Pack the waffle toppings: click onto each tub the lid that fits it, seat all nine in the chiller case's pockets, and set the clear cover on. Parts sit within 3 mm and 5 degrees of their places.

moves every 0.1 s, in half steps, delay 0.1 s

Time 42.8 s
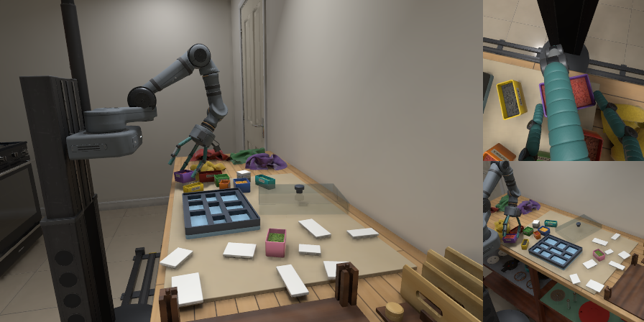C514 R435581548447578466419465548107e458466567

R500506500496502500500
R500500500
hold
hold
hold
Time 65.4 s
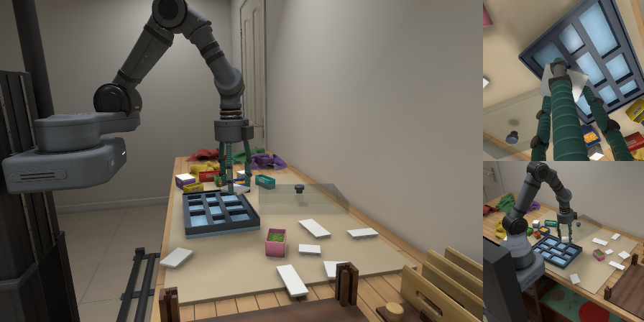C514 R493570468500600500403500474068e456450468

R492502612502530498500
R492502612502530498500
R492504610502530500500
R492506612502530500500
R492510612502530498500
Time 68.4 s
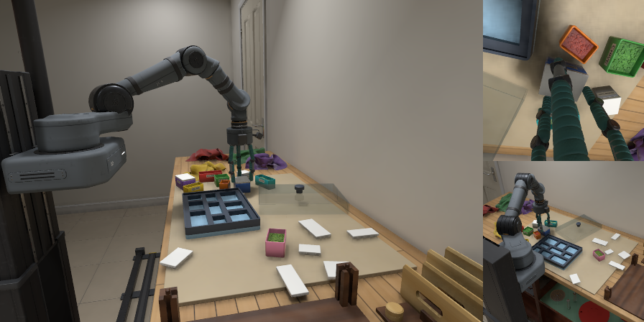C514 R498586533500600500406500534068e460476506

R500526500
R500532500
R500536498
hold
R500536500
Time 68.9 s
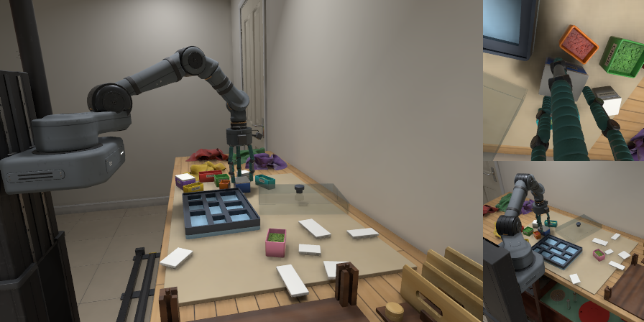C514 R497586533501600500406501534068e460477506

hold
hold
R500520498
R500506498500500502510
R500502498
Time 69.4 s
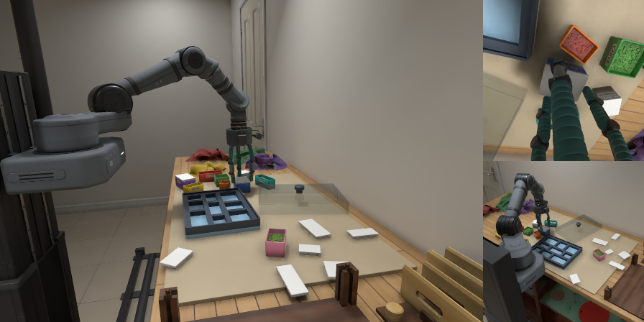C514 R498586533501600500406501534068e460477506

R500496498
R498492498
hold
hold
hold
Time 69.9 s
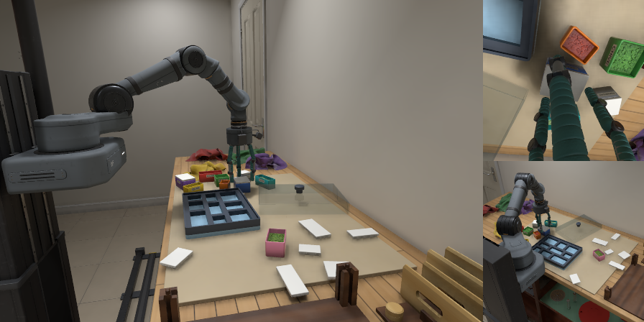C514 R497586533500600500406500534078e459476505

R500484498500498500500
R504468492500496500500
R519462466500492500500
R533466439500488500500
R544474415500484502500
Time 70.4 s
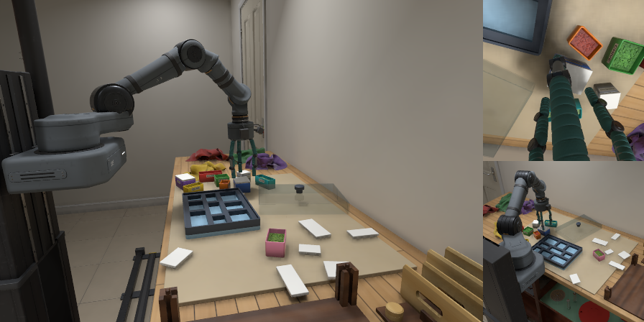C514 R500579528500600500405500530078e459472503

R548482405500482502500e527484443
R550488401500482500500
R548492403498482500500
R550494401498484500500
R552498401500484500500
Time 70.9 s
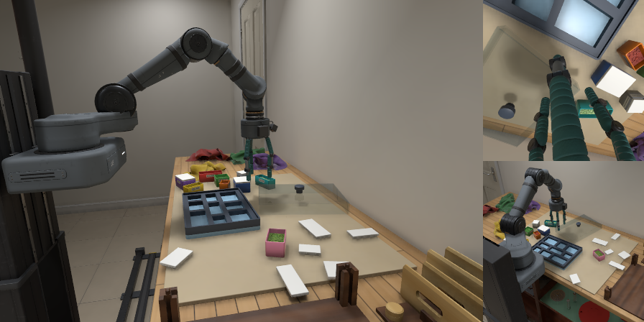C514 R515575500500600500401500512078e469466484

R552500401500482500500
R550500401498482500500
R550502401498482500500
R550504403500482500500
R550508403500482500500
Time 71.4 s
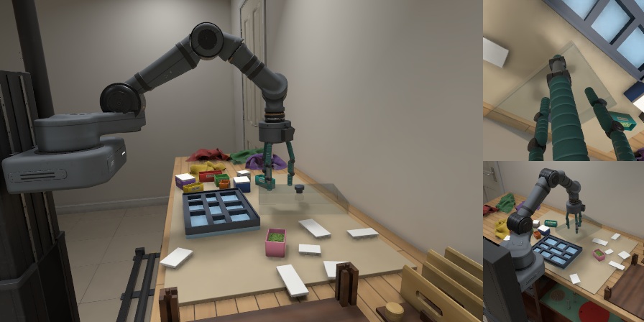C514 R527575475500600500400500496078e478467470

R550510403498482500503
R550516403498482500500
R550522405500484498500
R546534413500484498500
R537542427500484498500
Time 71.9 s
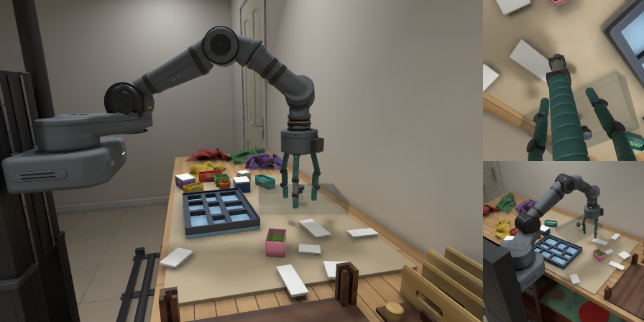C514 R542581447499600500402499478081e492476449

R523542454500488498500
R510534480500494498500
R504520496
R502508500
hold
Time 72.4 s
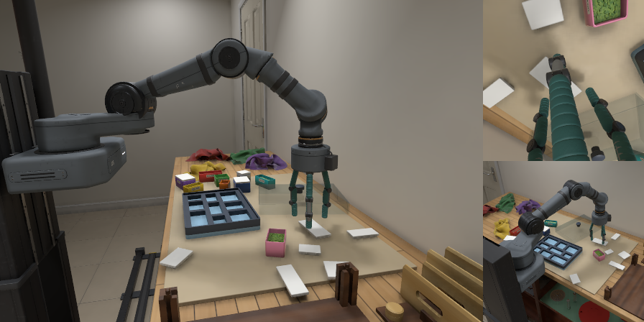C514 R545588440500600500404500472081e496482444

R500500500500498500500
R500500500
hold
R500502500
R502512500
R504524500500502500500
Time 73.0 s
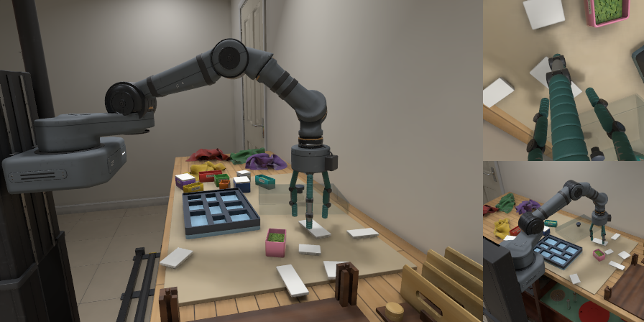C514 R545588440500600500404500471081e496482444

R504530500
R504528500500500500477
R502518500
R500506500
hold
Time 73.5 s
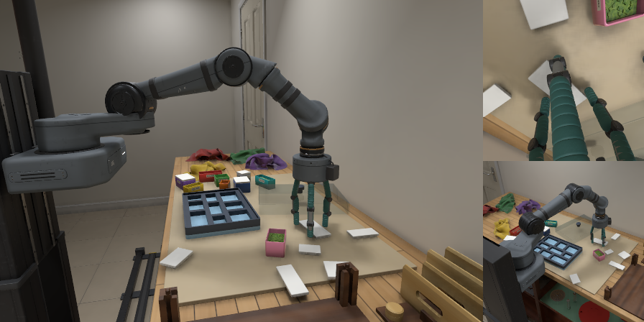C514 R546595440500600500404500472073e498488443

hold
hold
R500482500500498500500
R498462504500494500490
R488440518500486500500
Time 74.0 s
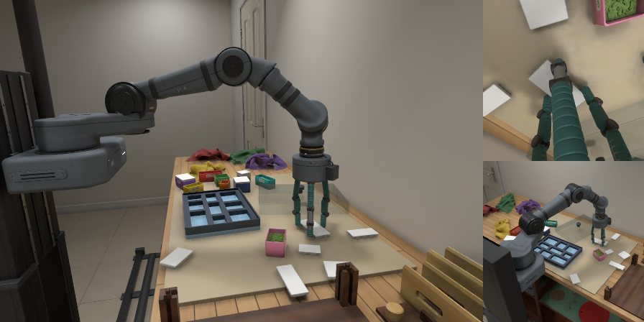C514 R546594440500600500404500471065e497486444

R477428534498478500500
R463428555498474500500
R453440573500472502500
R446454583500472502500
R444466587500472504500
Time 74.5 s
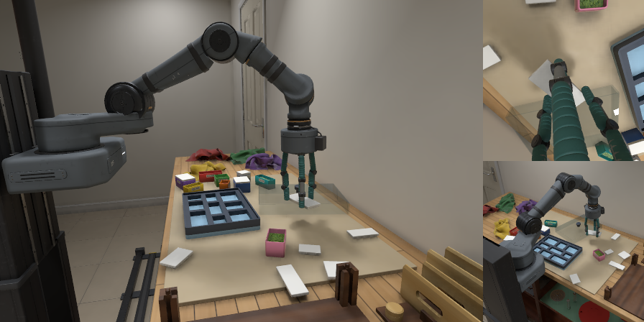C514 R537575454501600500413501450065e486467455

R442474589500472502500
R442480591500472502500
R440486591500472502500
R442490593500472502500e455486561
R442492593500472502500
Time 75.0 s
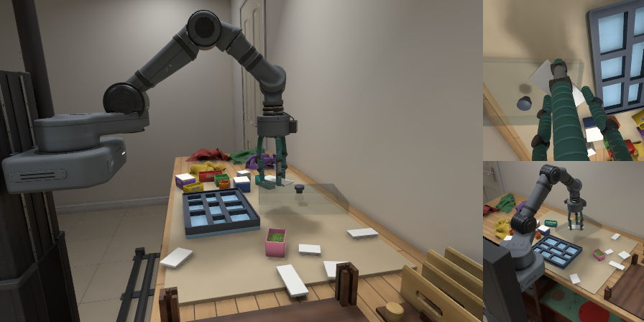C514 R521569478500600500430500429064e473460471

R440494593500472500500
R440498591500472500500
R442498591500472502500
R442500591500472502500
R442502591500472500500
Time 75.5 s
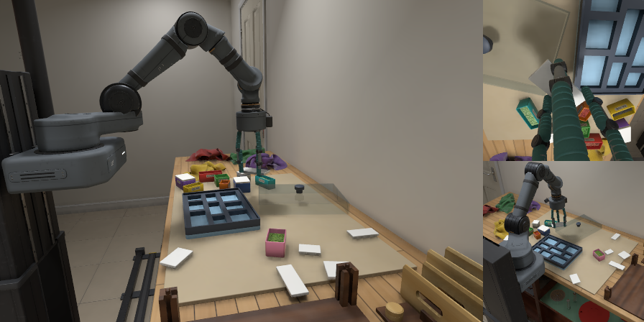C514 R505568503500600499451499413064e462457486

R440502593502472500500
R440502593502472500500
R442504591502472500500
R442506591500472502500
R442508591500472502500
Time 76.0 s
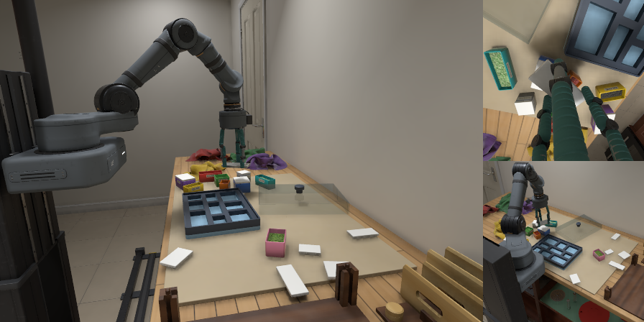C514 R489569528500600500476500403064e452459501

R442510591502472500500
R442512591502472500500
R442516591502472500500
R446526585502472500500
R455534573502476500500
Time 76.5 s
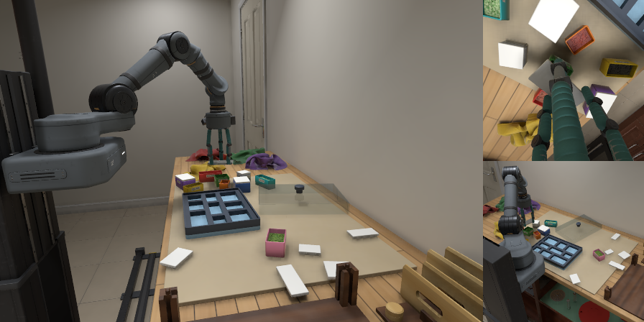C514 R473573553499600499503499400064e443467516

R471534547502482500500
R486528524502488500500
R494516508
R500506502
R500502500
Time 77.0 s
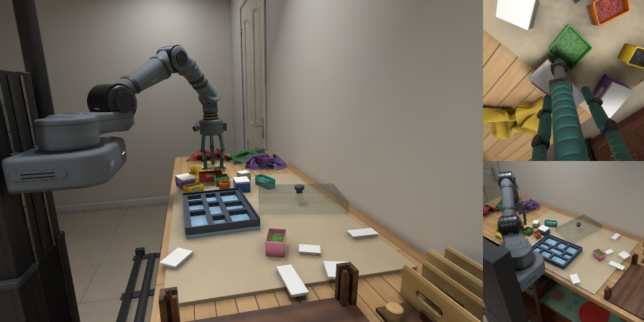C514 R467580562500600500515500401064e441473521

R500502500500500500500
hold
hold
R490500510
R480502522
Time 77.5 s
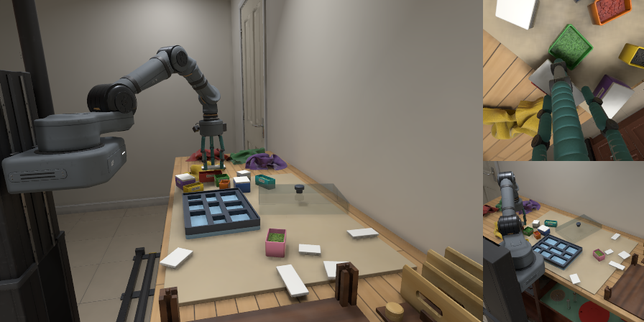C514 R467580563500600500515500401064e441473521

R480512524
R486522516
R494522508
R498516502
R498514500
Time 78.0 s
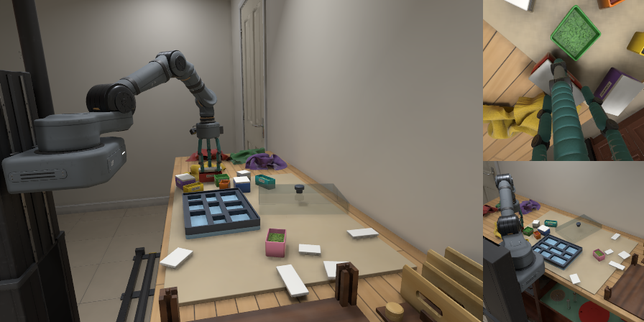C514 R463584567500600500515500401064e439477524

R500512500
hold
hold
R500510500
R500516500
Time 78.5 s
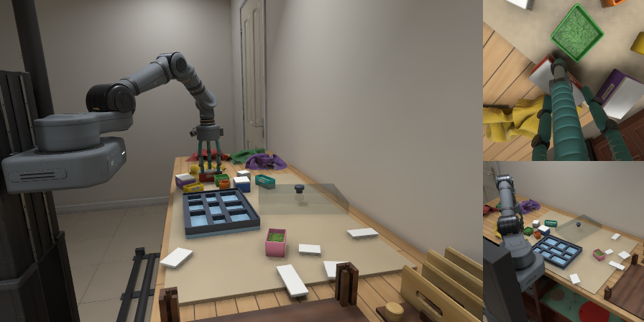C514 R463586567500600500515500401064e439478525

R500522500
R500528500
R500534500
R500538500
R500540500
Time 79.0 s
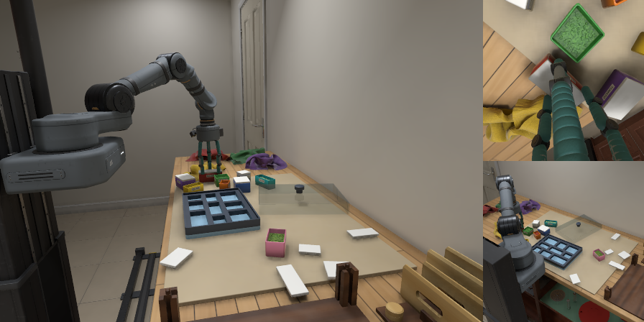C514 R463586567500600501515501401064e440479525

hold
hold
R500522500
R500508500496500500510
R500502500
R500500500
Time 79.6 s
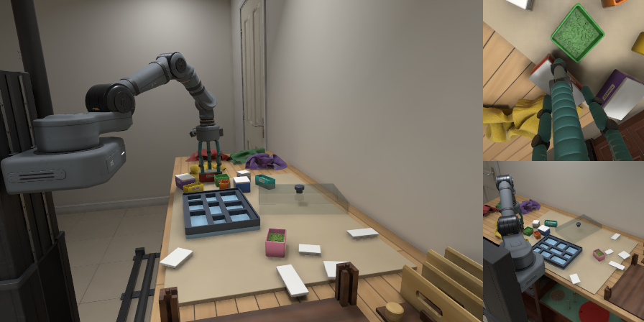C514 R463586567500600500515500401067e439478525

hold
hold
hold
hold
hold
hold
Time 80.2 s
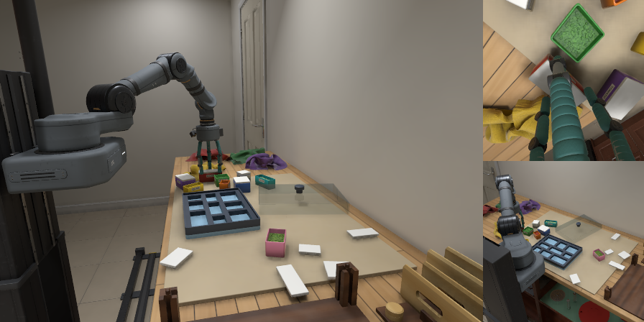C514 R463586567500600499515499401075e439478525

R500482498500502500500
R504466492500506500500
R517454468500516500500
R529452441500524500497
R540458419500530502500
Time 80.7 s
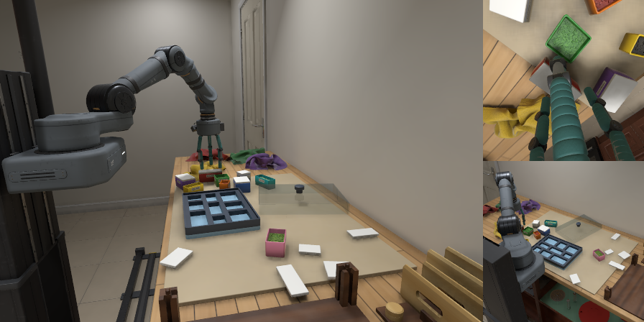C514 R466577560501600500504500400074e440469519

R546470409500532502500
R548480405500534500500e521462444
R548486403498532500500e519470446
R546490403498532500500
R548492403498532500497
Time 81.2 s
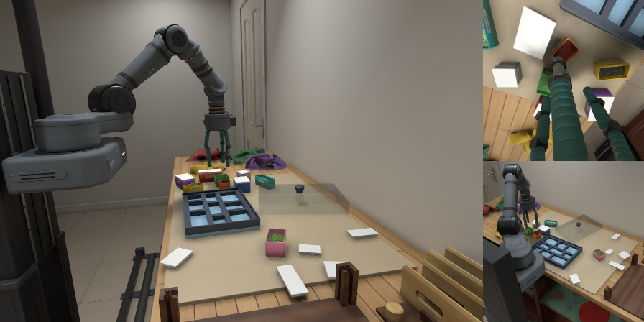C514 R479571534500600501474501404072e446458503

R550494401498534500500
R550496401498534500497
R548498403498532500500
R548498403500532500500
R548498401500532500500
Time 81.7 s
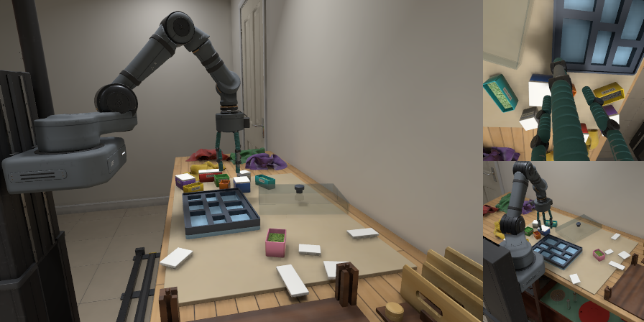C514 R491570510500600500448500415068e453455491

R548500403498532500500
R548500403498534500497
R548500403498532500500
R548500403500532500500
R548500401500532500500
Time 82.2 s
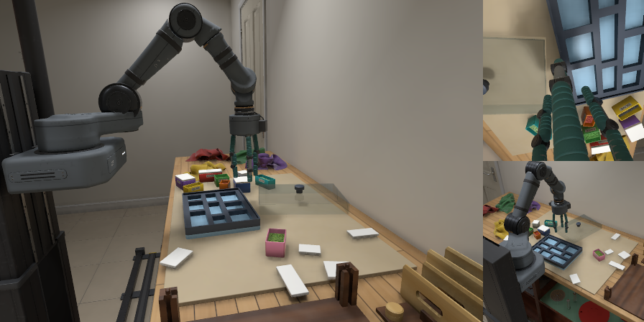C514 R506570481500600500422500438065e465454472

R550502403500532500500
R550502403498534500497
R548504403498534500500
R548506403500532498500
R548508403500532498500
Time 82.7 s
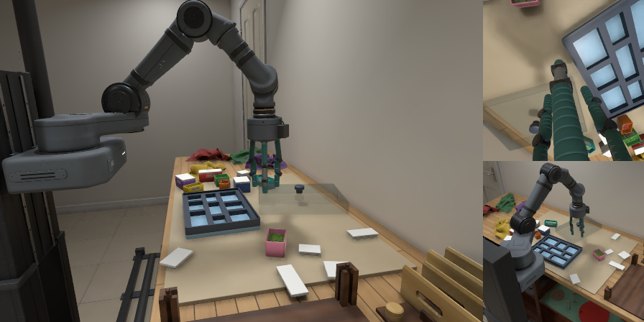C514 R519571454500600500406500465062e475457455

R548510403500532500500
R548514403498532500500
R548518405498532498497
R546522405500532498500
R544530407500532498497
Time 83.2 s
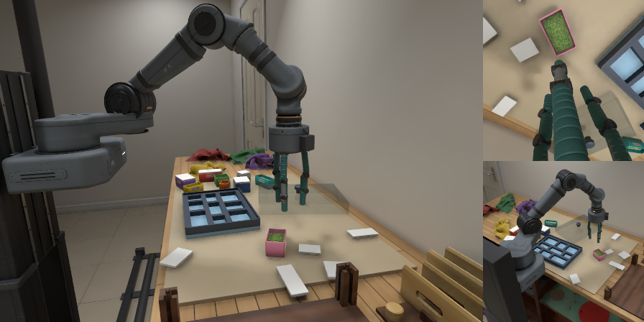C514 R532575428499600500400499496059e486466437

R542542419500532498500
R535552435500528498500
R523548460498520498500
R510536482498514498500
R502520498
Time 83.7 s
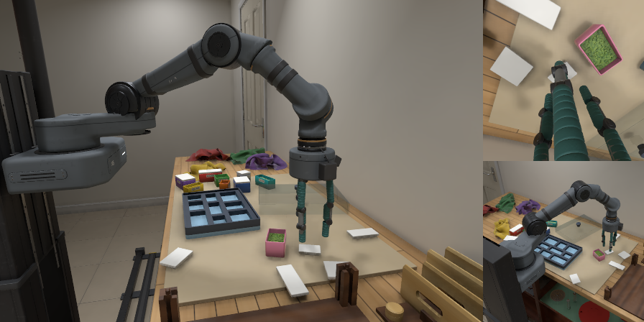C514 R540587413499600500402499519057e494479426

R500508500500502498500
hold
hold
hold
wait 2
R502514502
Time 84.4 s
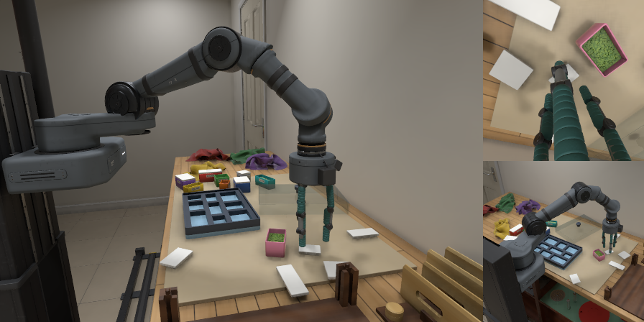C514 R540588413500600500402500520057e494479426

R504526502
R504532502
R502530500500500500478
R500518500
R500506500
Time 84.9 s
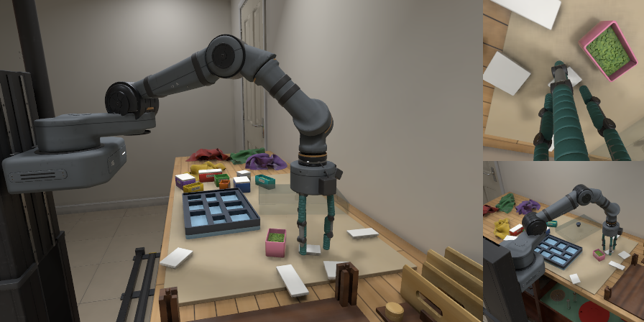C514 R540594413500600500402500520056e496484426

hold
hold
hold
R500482500500498500500
R498462504500492500490e486478510
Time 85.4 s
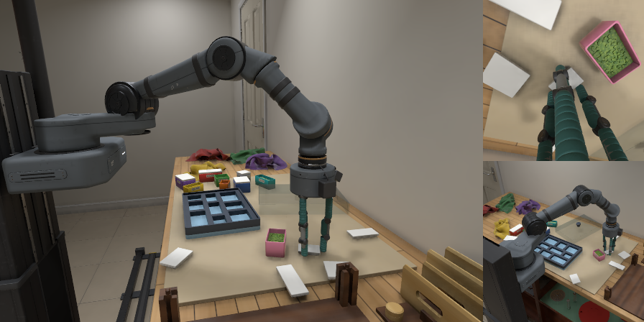C514 R540594413500600500402500519043e495483426

R490440520500480500500
R481426538500472500500
R473430559498466502500
R464444577498464502500
R458458589500462502500
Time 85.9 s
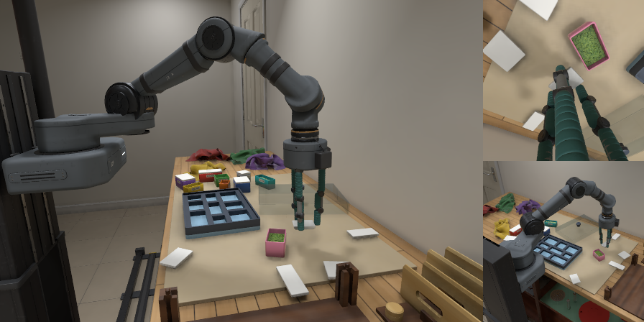C514 R537579421501600500400501499042e489471433

R456468593500462502500
R456478595500464504500
R456486597500464502500
R456490597500462502500
R456492597500462502500
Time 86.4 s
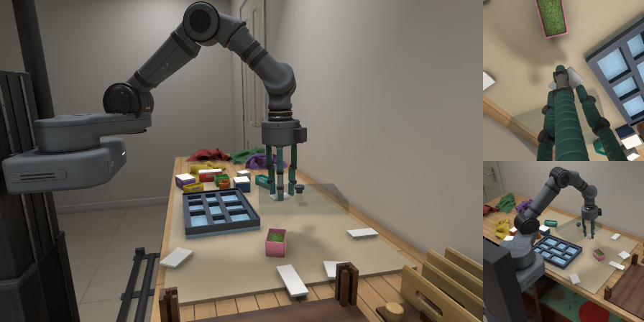C514 R525571446501600499406500465042e478460450

R456496597502464502500
R456498597502464502500
R456500597500464500500
R454502599500462500500
R454502599500462502500
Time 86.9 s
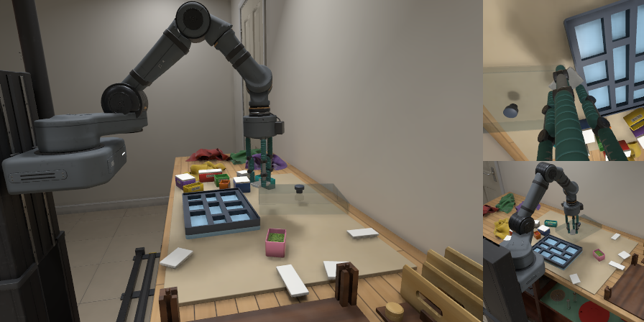C514 R513570472500600499424500434042e470455467

R456504595500464502500
R456506595502464500500
R456508597502464500500
R454510597500464500500
R456514595500462500500
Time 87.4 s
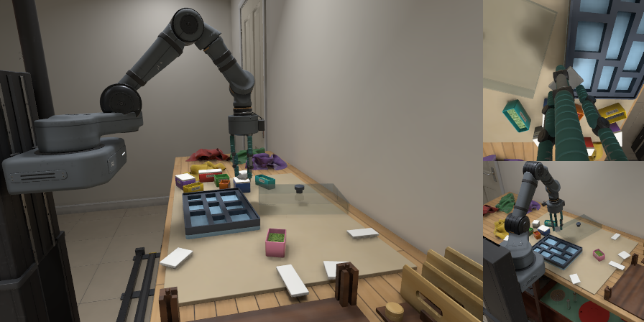C514 R499571501500600499455499411042e460456486

R460522591502464500500
R464528581502468502500
R475530556502476500500
R487528528502484500500
R496518510502492500500
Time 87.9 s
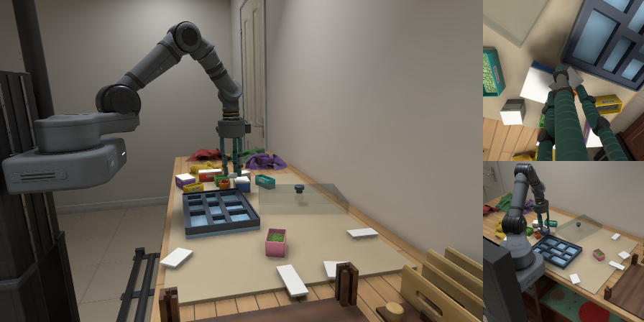C514 R490578522500600499483499402042e457462498

R500506502
hold
hold
R490500512
R480500524
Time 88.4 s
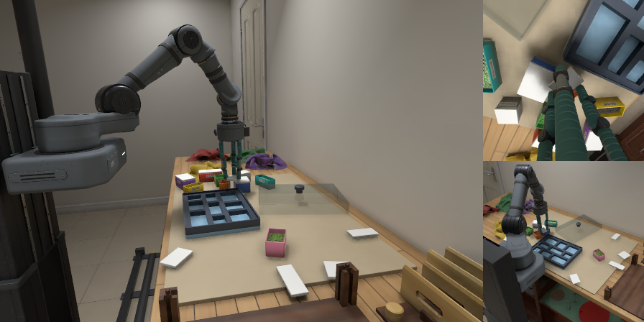C514 R489580523500600500485500401042e457462499

R467500535
R461502541
R469512533500498500500
R484522520
R494522508
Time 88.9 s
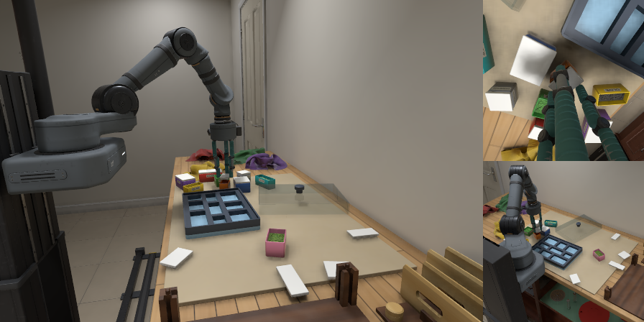C514 R481581531500600499485499401042e452464505

R498516502
R500512500
R500510500
R500506500
hold
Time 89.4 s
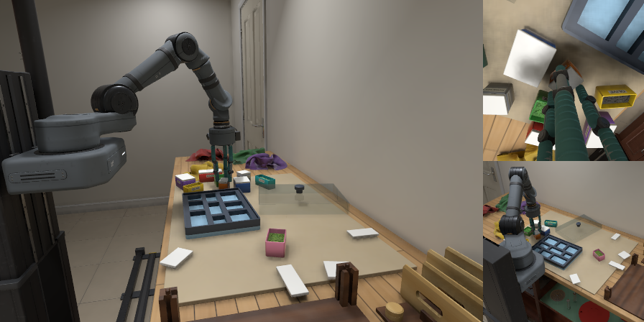C514 R481585532500600500485500401042e453466506

R502502500
hold
R502504500
R502510500
R502518500
R502526500
R502532500
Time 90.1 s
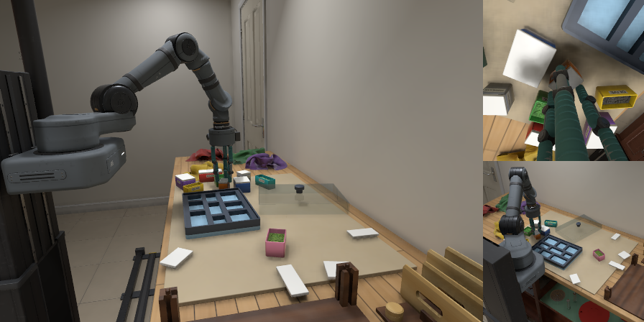C514 R480586532500600500485500401042e453466507

hold
R502534500
hold
hold
R502518500
R502506500498500502510
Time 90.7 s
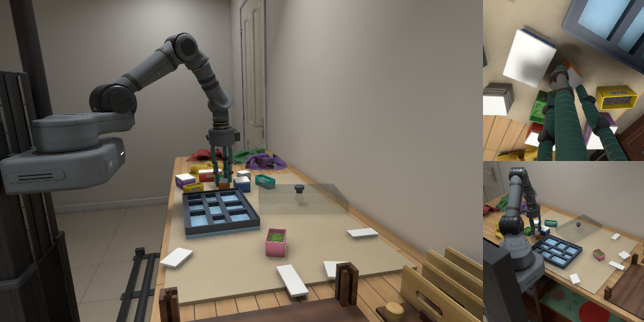C514 R480586532500600500485500401042e454467507

R502502500498500502509
R502498500500500500500
hold
hold
hold
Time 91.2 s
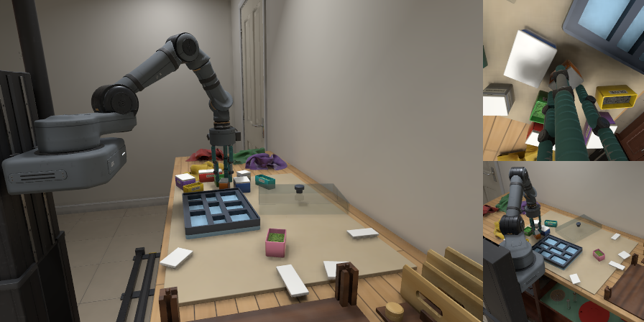C514 R481585532500600500485500401042e453466506

hold
hold
hold
R500484498500502500500
R502468492500506500500
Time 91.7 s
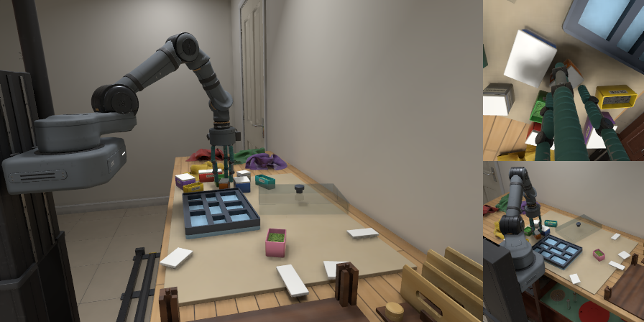C514 R481585532500600500485500401051e453466506

R515458468500512500500
R527456443500520500504
R538464421500526500500
R544474409500528500507
R546482405500528502500
